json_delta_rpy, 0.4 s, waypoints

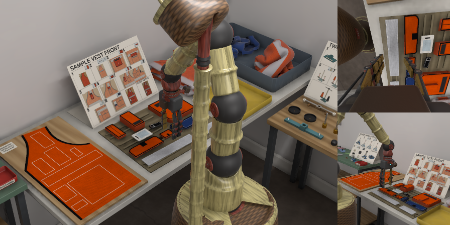R 416 -108 121, 1 -1 -100, 100 -4 1, 64. Base. Camera -856 1086 1450, 60 -55 -58, -68 -74 1

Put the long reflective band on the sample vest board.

{"arm": {"position": {"x": -0.6, "y": 3.2, "z": -58.4}, "rotation": {"roll": 0.6, "pitch": 0.7, "yaw": 0.5}}, "base": {"forward": 0.2, "left": 0.1, "turn_left": 0.0}}
